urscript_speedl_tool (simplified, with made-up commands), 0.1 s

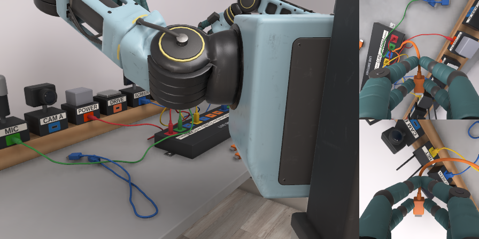R 63 117 1091, -63 60 50, 4 66 -75, 0, tips 19 -2 130, 19 7 131, -19 12 131, -19 -13 131. L -128 56 886, 1 100 0, -97 1 26, 0, tips 19 7 132, 19 -8 132, -19 -13 131, -19 13 131. Base. Camera 369, 0 32 95, 100 0 0

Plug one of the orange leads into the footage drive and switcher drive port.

right: speedl(in_tool([-0.003, 0.110, 0.004, 0.48, -0.06, -1.63]), a=5)
right: rq_move(255)
right: set_thumb([0.000, 0.000, 0.000])
right: set_index([0.000, 0.000, 0.000])
right: set_middle([0.000, 0.000, 0.000])
right: set_ring([0.000, 0.000, 0.000])
left: speedl(in_tool([-0.085, -0.008, 0.186, 0.00, 0.01, -0.87]), a=5)
left: rq_move(255)
left: set_thumb([0.000, 0.000, 0.000])
left: set_index([0.000, 0.000, 0.000])
left: set_middle([0.000, 0.000, 0.000])
left: set_ring([0.000, 0.000, 0.000])
set_base([0.000, 0.000, 0.00])
